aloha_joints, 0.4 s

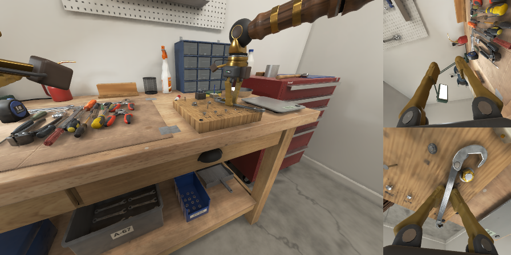R joints 106 48 63 77 104 77 6, 548 -362 47, 1 0 -100, 33 -94 0, 12. L joints 134 -5 32 141 33 105 -104, 459 131 184, 99 14 0, 0 0 -100, 36. Torso joints 381. Camera 172 -37 173, 82 -36 -44, -40 -92 1
[2.331, -0.083, 0.559, 2.454, 0.574, 1.836, -1.821, 0.36, 1.849, 0.838, 1.104, 1.343, 1.806, 1.345, 0.097, 0.12, 0.381]

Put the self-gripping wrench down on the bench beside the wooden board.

[2.336, -0.081, 0.561, 2.456, 0.575, 1.834, -1.823, 0.36, 1.891, 0.870, 1.140, 1.286, 1.818, 1.437, 0.081, 0.00, 0.380]
